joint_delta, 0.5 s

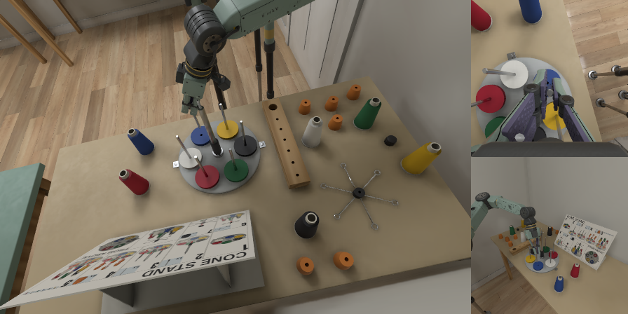R joints -47 111 82 123 55 64 -147, 566 -218 160, -12 -40 -91, -96 27 1, 7. Torso joints 600. Base. Camera 1045 -108 646, -50 -2 -87, 18 97 -13

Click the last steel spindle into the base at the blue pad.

R511490539507530467494493 B500500500
